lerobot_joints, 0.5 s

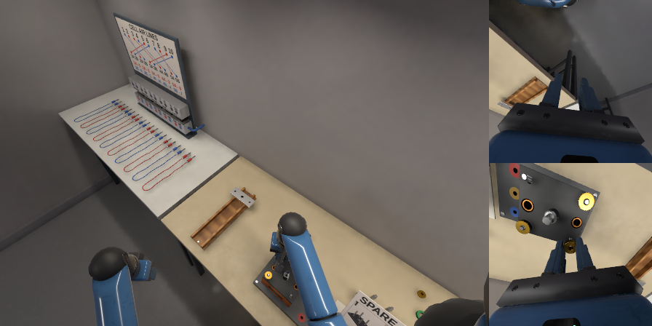R joints -8 -7 110 0 -103 26, 387 -173 952, -1 0 -100, 31 95 0, 23. L joints 15 -16 126 4 -101 -20, 360 273 1001, 18 -3 -98, 11 99 -1, 34. Torso joints 841. Base. Camera 109 -9 1765, 67 -7 -74, -11 -99 0
{"right_j1.pos": -7.9, "right_j2.pos": -6.9, "right_j3.pos": 109.9, "right_j4.pos": 0.1, "right_j5.pos": -103.4, "right_j6.pos": 26.2, "right_grip.pos": 25, "left_j1.pos": 15.0, "left_j2.pos": -15.6, "left_j3.pos": 125.9, "left_j4.pos": 4.3, "left_j5.pos": -100.7, "left_j6.pos": -20.3, "left_grip.pos": 36, "t1.pos": 840.6, "forward.pos": 0.0, "left.pos": 0.0, "turn_left.pos": 0.0}

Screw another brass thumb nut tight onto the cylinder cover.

{"right_j1.pos": -7.9, "right_j2.pos": -7.0, "right_j3.pos": 107.6, "right_j4.pos": 0.1, "right_j5.pos": -100.9, "right_j6.pos": 26.3, "right_grip.pos": 14, "left_j1.pos": 15.0, "left_j2.pos": -15.6, "left_j3.pos": 125.9, "left_j4.pos": 4.3, "left_j5.pos": -100.7, "left_j6.pos": -20.3, "left_grip.pos": 36, "t1.pos": 840.6, "forward.pos": 0.0, "left.pos": -0.1, "turn_left.pos": 0.0}
